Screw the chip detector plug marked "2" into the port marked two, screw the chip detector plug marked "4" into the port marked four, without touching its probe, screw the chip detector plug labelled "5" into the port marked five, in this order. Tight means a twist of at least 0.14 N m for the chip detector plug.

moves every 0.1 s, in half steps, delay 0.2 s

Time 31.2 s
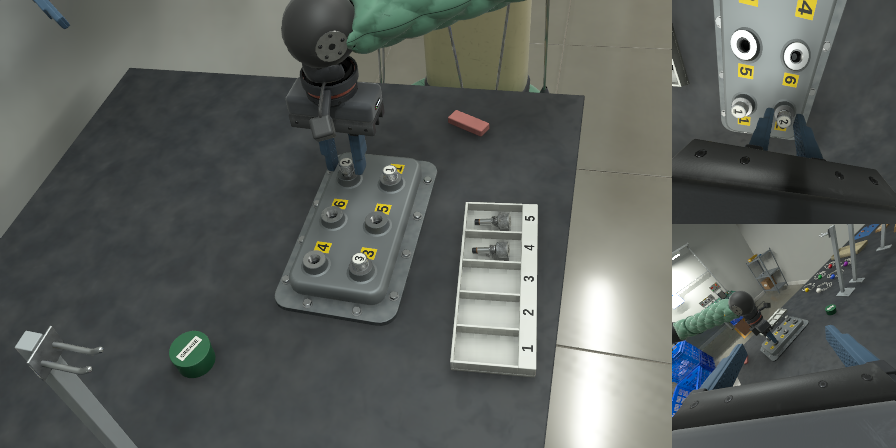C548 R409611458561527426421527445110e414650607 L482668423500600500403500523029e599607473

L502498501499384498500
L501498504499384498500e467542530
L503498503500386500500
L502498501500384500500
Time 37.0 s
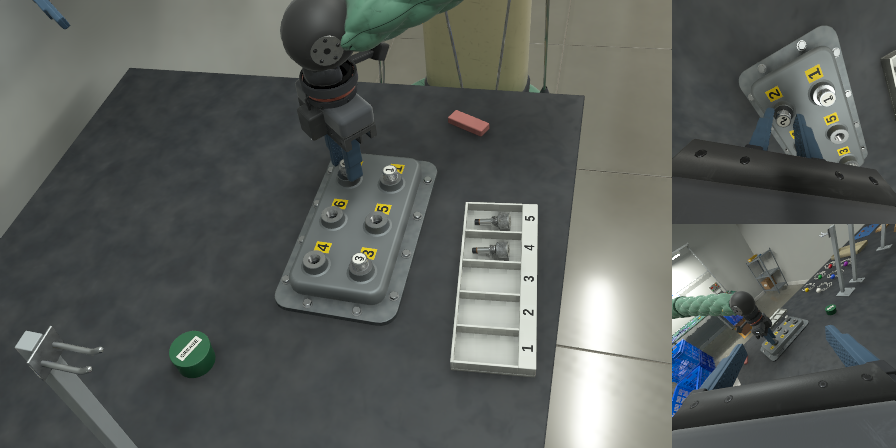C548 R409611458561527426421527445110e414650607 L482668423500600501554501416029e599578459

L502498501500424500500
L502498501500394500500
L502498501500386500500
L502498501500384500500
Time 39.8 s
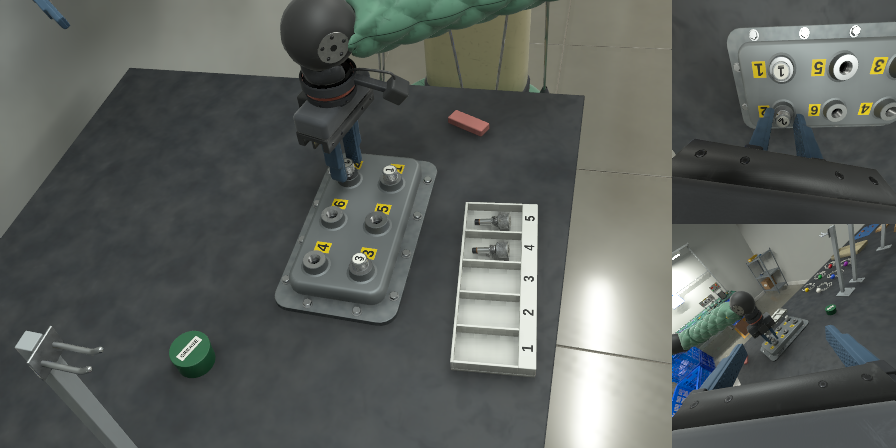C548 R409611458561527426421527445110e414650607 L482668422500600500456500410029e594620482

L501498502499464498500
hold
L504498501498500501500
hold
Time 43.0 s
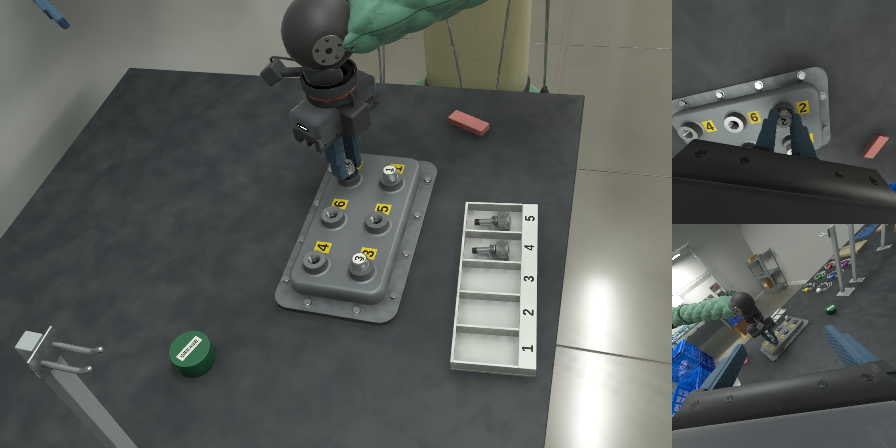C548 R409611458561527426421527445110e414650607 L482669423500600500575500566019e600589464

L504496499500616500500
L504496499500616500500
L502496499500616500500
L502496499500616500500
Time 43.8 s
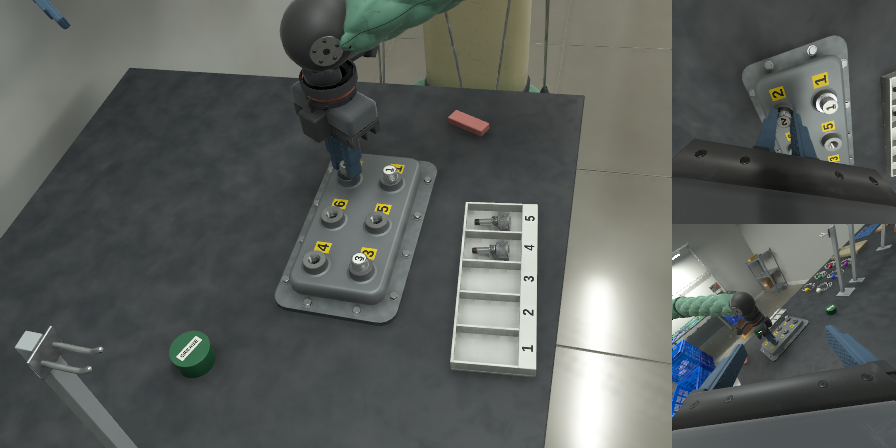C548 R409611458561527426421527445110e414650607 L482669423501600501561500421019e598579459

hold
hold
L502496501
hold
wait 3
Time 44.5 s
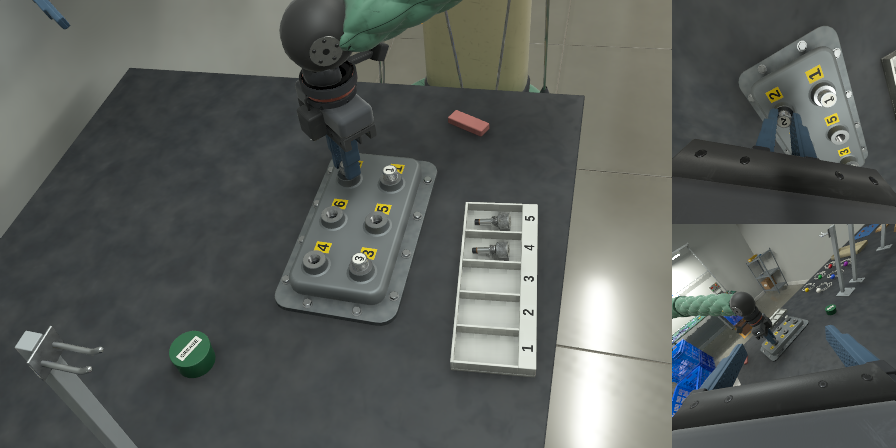C548 R409611458561527426421527445110e413650607 L482669423501600501554500416019e598578459

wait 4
L502496501500500500510
hold
hold
hold
L502498501500482500500
L502498501499440502500
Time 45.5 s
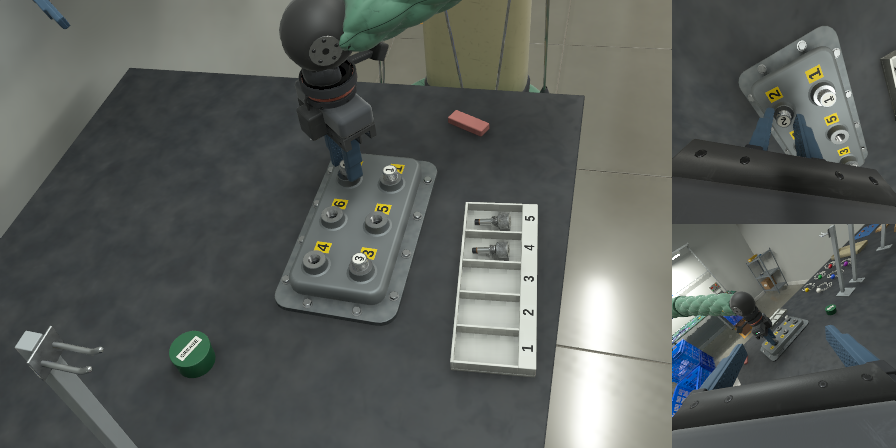C548 R409611458561527426421527445110e414650607 L482669423501600501554500416029e598577459

L502498501499404502500
L504496501500388500500
L502496499500386500500
L501498502500384500500
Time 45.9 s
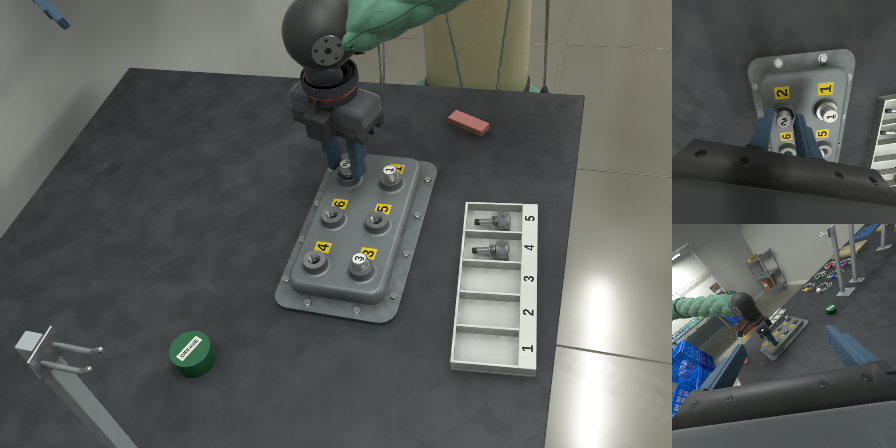C548 R409611458561527426421527445110e414650607 L482669423500600500587500450029e599580460

L502498501500384500500
L502496499500384500500
L502498501500384500500
L503498503500386500500
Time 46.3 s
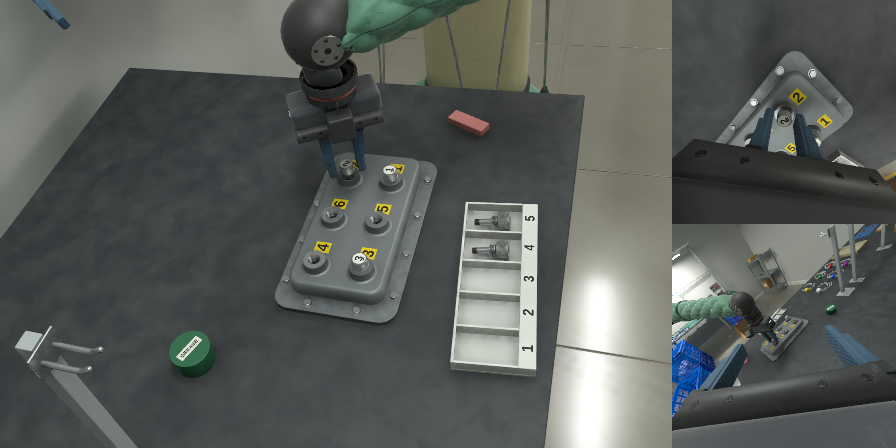C548 R409611458561527426421527445110e413650607 L482668423500600500595500531029e600584461

L502496501498384501500
L502498501498386501500
L502496501500384500500e486538516
L502498501500386500500
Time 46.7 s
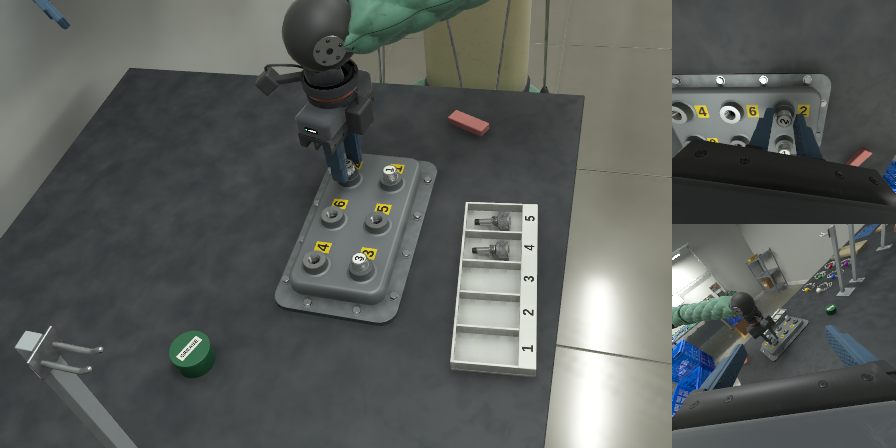C548 R409611458561527426421527445110e414650607 L482669423500600500540500592029e600589464

L502498501500386500500
L501498502498386501500
L502498501498384501500
L502498501500384500500
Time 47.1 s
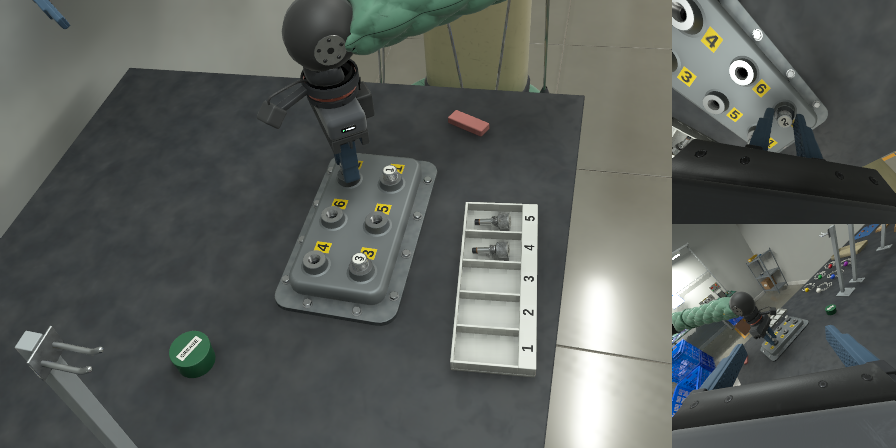C548 R409611458561527426421527445110e413650607 L482669423500600500460500592029e600596467

L502496501500386500500
L502498501500386500500
L502498501500388500500
L502498501500384500500e476542525
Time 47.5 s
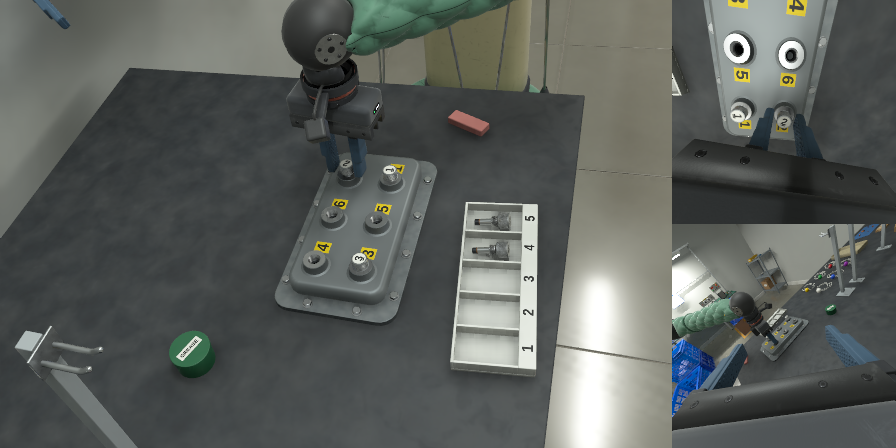C548 R409611458561527426421527445110e413650607 L482669423500600500405500532029e600602470

L502496501500384500500
L503498503499384498500
L502498501499386498500
L501498502500384500500
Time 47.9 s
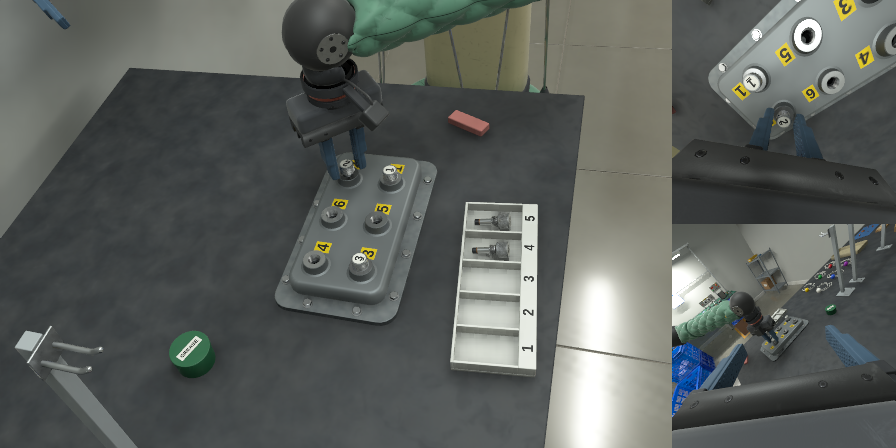C548 R409611458561527426421527445110e413650607 L482669423500600500413500451029e598610475

L502498501500384500500
L502496501500388500500
L502496501500404500500e467536530
L502498501499446498500
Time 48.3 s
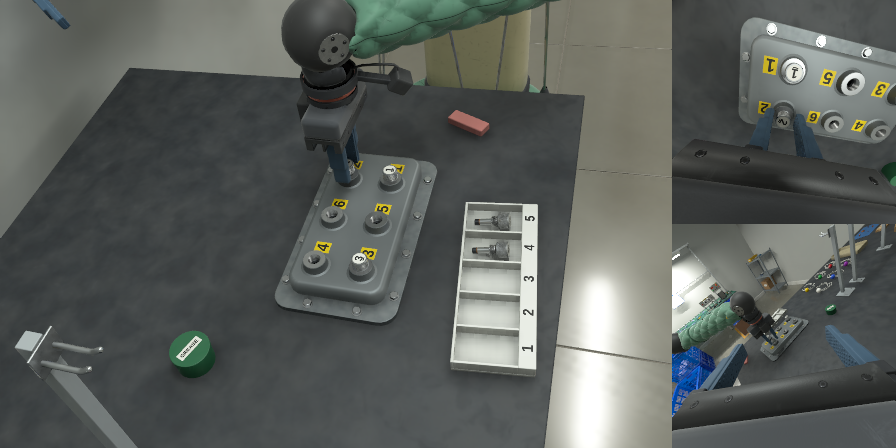C548 R409611458561527426421527445110e413650607 L482669423500600501478501402029e595618481

L502498501
L502496501498498501500
L502498501
hold
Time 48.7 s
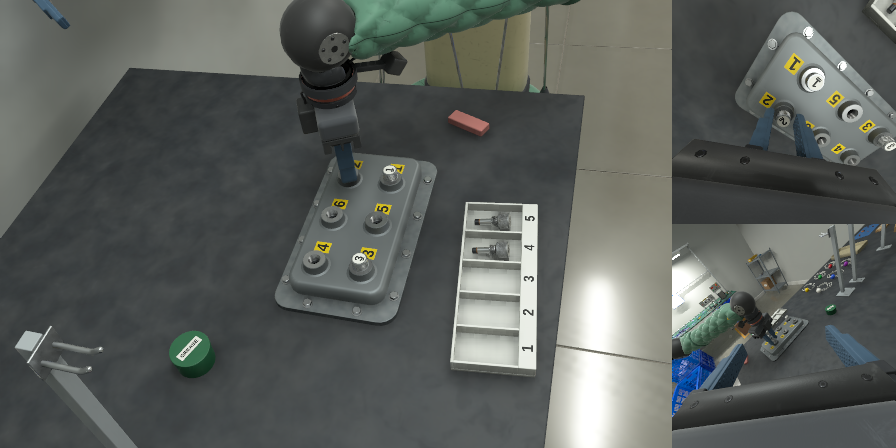C548 R409611458561527426421527445110e413650607 L482669423501600501513500401029e592623485

L502496501500502500471
L502496501
hold
hold
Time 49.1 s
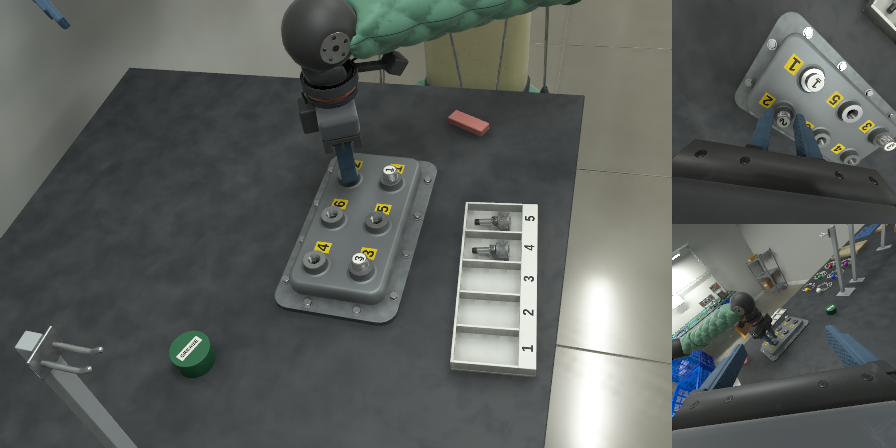C548 R409611458561527426421527445110e413650607 L482669423501600500512500401023e592623485

L502498499500516500500
L502498499500560500500
L502498499500598500500
L502498499500614500500
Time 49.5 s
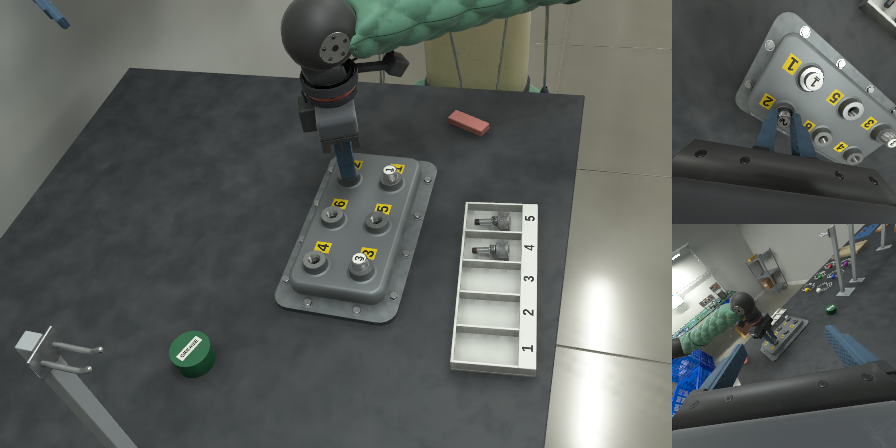C548 R409611458561527426421527445110e413650607 L482669423501600500503500400019e592623484

L502498501500614500500
L501498502500618500500
L502498501500616500500
L502498501500614500500
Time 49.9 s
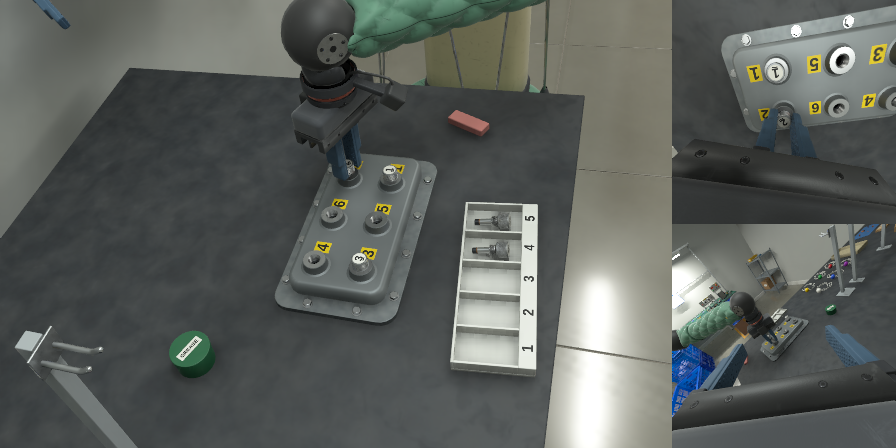C548 R409611458561527426421527445110e413650607 L482669423501600500430500429019e596615478

L502498501500614500500
L502498501500614500500
L502498501500614500500
L502498501500614500500
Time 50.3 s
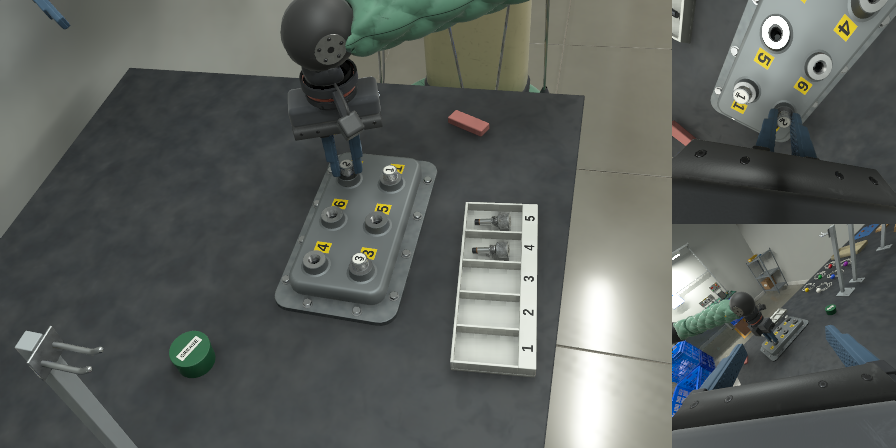C548 R409611458561527426421527445110e413650607 L482669423500600500400500505019e599606472

L502498501500616500500e492474486
L502498501500616500500
L502498501500616500500
L504498501500614500500
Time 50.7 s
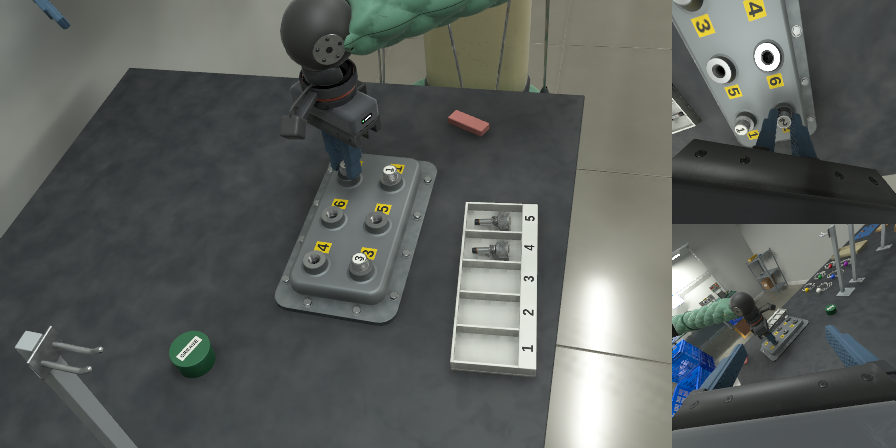C548 R409611458561527426421527445110e413650607 L482669423500600499436500577019e600599468

L504498501500614500500
L504498501500616500500
L504498501500614500500
L504498501500612500500
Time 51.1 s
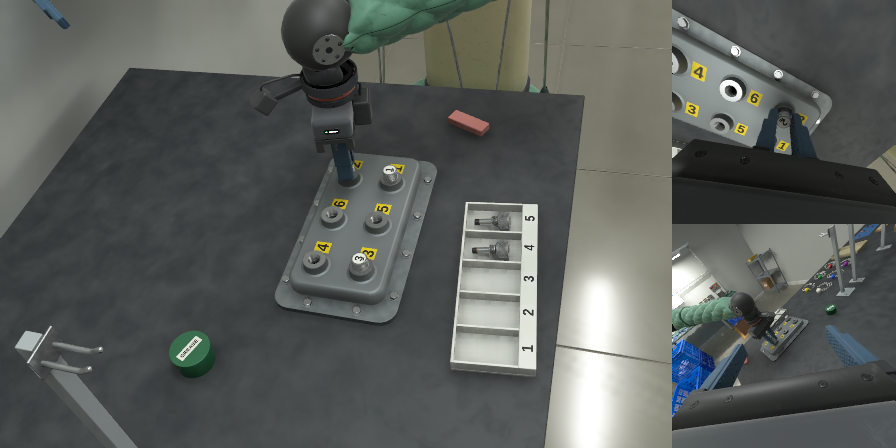C548 R409611458561527426421527445110e413650607 L482669423500600500515500599019e600593465

L504498501500616500500
L504498499500614500500
L504498499500614500500
L504498499500614500500
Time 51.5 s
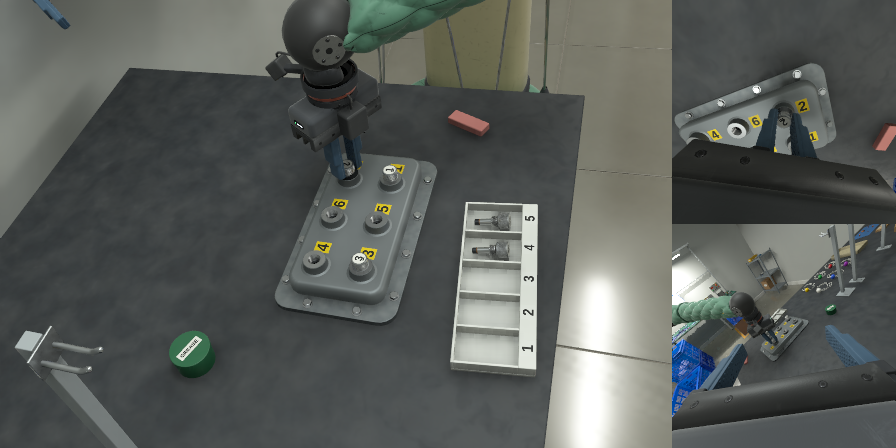C548 R409611458561527426421527445110e413650607 L482669423499600500583500556019e600587462

L504498499500616500500
L504498499500616500500
L502498499500614500500
L502498499498614501500
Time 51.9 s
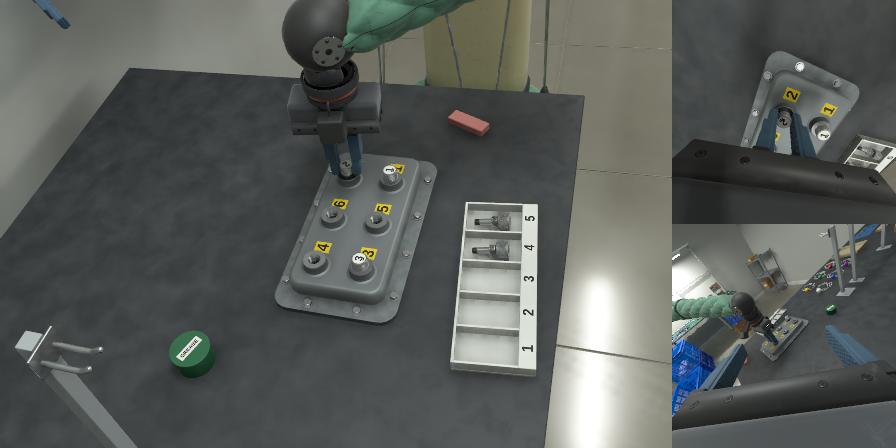C548 R409611458561527426421527445110e413650607 L482669423500600501597500476019e599581460

L502498499498600501500
L502498499500558500500
hold
hold
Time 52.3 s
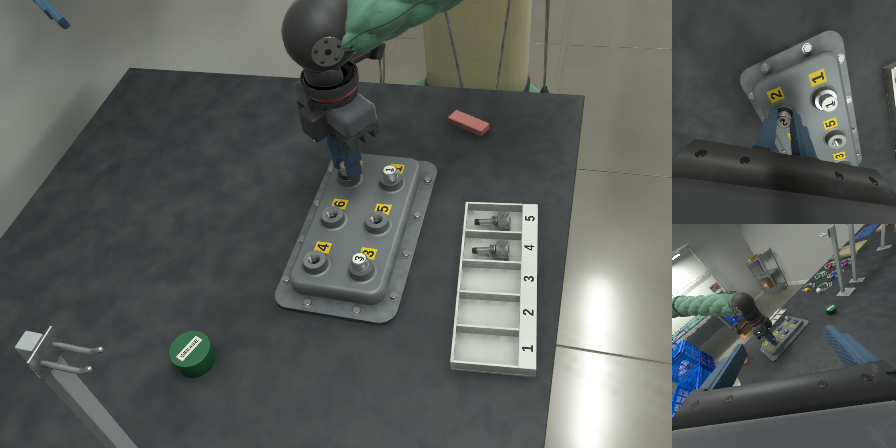C548 R409611458561527426421527445110e413650607 L482669423500600501556500417019e598577459

L502496501500500500500
hold
hold
hold
L502496501500500500510
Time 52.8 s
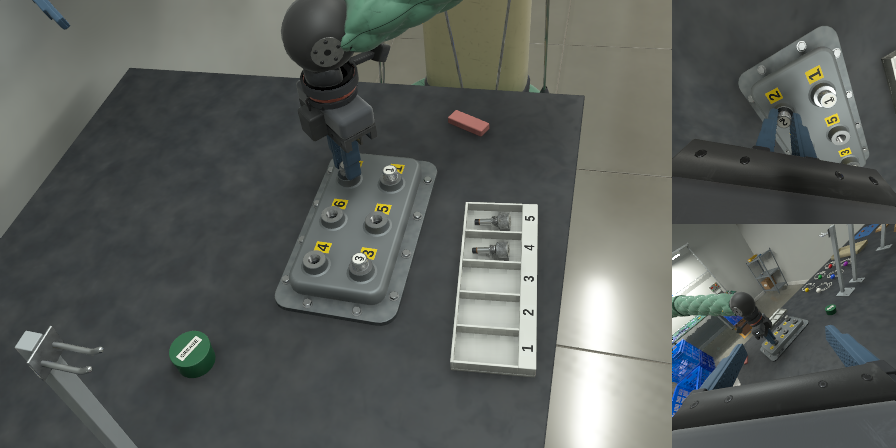C548 R409611458561527426421527445110e413650607 L482669423500600501553500415019e598576459

hold
hold
hold
L502498501500498500500
L501498502498470501500e490526509
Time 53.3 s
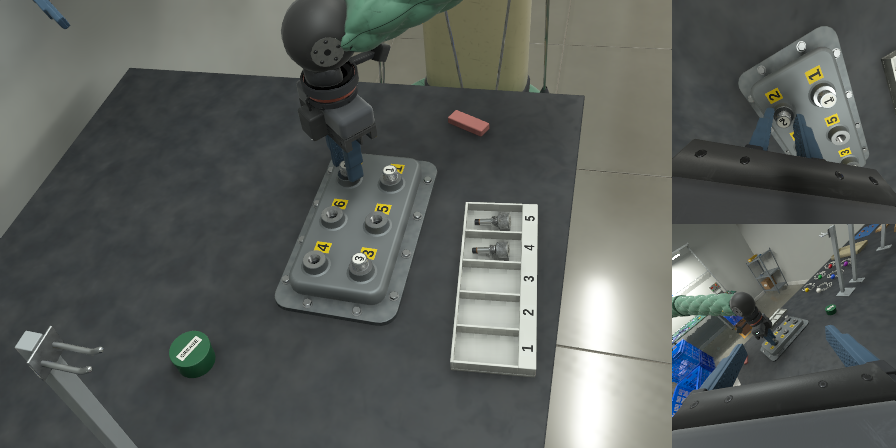C548 R409611458561527426421527445110e413650607 L482669423500600501553500415029e598576459

L500498500498428501500
L502498501500400500500
L502496499500390500500
L502498501500384500500
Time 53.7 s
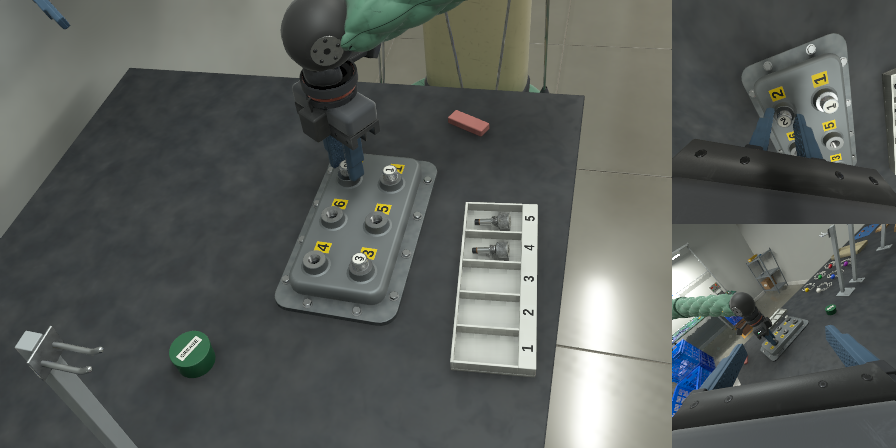C548 R409611458561527426421527445110e413650607 L482669423500600500572500430029e599580460

L502498501500384500500
L502498501500386500500
L502498501500384500500e490536515
L503498503498384501500
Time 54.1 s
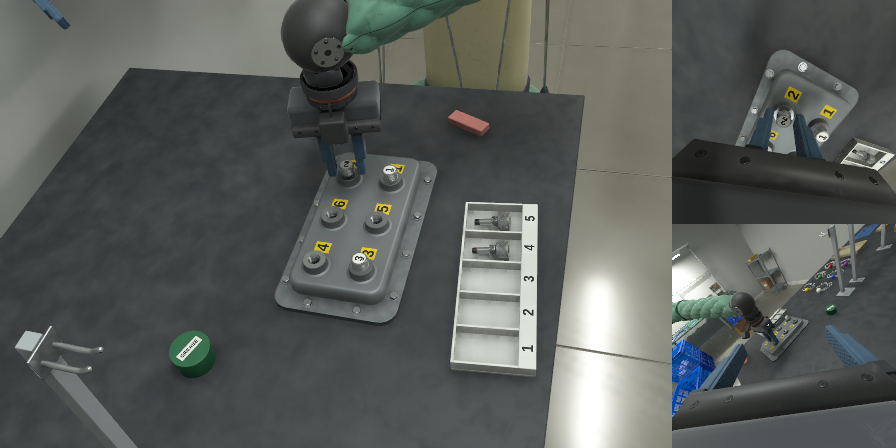C548 R409611458561527426421527445110e413650607 L482669423500600501600500504029e599584461

L502496501498384501500
L502498501500384500500
L502496501500384500500
L501498502500386500500
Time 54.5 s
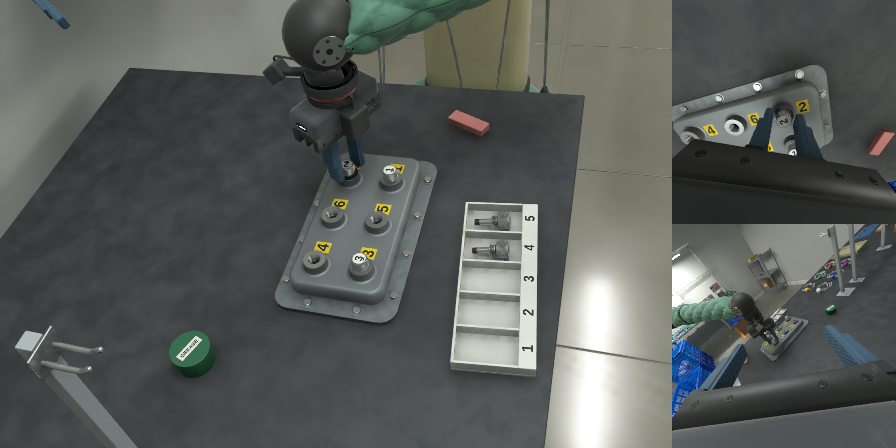C548 R409611458561527426421527445110e414650607 L482669423500600500564500577029e600590464

L501496502498384501500
L502498501498386501500
L502498501500384500500
L502498501500386500500e480540520
